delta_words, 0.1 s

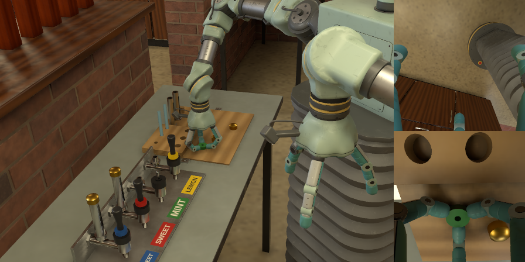R -34 849 1325, 0 100 0, 77 0 63, 24, tips 0 -22 132, 16 9 132, -17 9 132. L 178 496 622, 0 100 0, -50 0 87, 142, tips 0 82 147, 71 -41 147, -71 -41 147. Base. Camera 849, -3 51 86, 100 6 0

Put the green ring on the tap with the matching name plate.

R left 5 up 26 near 10 close 15t500502499i496498498m505498497 L right 0 tipaway 0 B500500500
